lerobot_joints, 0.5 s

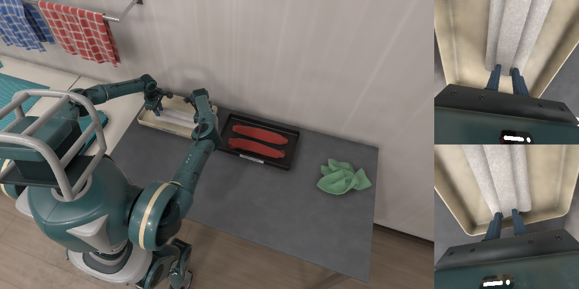R joints 84 4 -115 38 -76 66 -57, 625 -103 29, 8 -1 -100, 100 0 8, 24. L joints 84 11 -112 43 102 -66 -58, 625 143 30, 8 -1 -100, -100 -1 -8, 25. Torso joints 449. Base. Camera -145 -474 1122, 52 21 -83, 34 -94 -3
{"right_j1.pos": 84.2, "right_j2.pos": 4.2, "right_j3.pos": -115.3, "right_j4.pos": 37.6, "right_j5.pos": -75.6, "right_j6.pos": 66.4, "right_j7.pos": -57.4, "right_grip.pos": 22, "left_j1.pos": 84.1, "left_j2.pos": 11.1, "left_j3.pos": -112.3, "left_j4.pos": 42.7, "left_j5.pos": 101.7, "left_j6.pos": -66.1, "left_j7.pos": -58.3, "left_grip.pos": 22, "t1.pos": 448.9, "forward.pos": 0.0, "left.pos": 0.0, "turn_left.pos": 0.0}

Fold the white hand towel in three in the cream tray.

{"right_j1.pos": 83.8, "right_j2.pos": 3.6, "right_j3.pos": -115.1, "right_j4.pos": 36.2, "right_j5.pos": -75.5, "right_j6.pos": 66.6, "right_j7.pos": -58.1, "right_grip.pos": 16, "left_j1.pos": 83.7, "left_j2.pos": 10.3, "left_j3.pos": -112.0, "left_j4.pos": 40.8, "left_j5.pos": 101.9, "left_j6.pos": -66.4, "left_j7.pos": -59.4, "left_grip.pos": 15, "t1.pos": 448.6, "forward.pos": 0.0, "left.pos": 0.0, "turn_left.pos": 0.0}
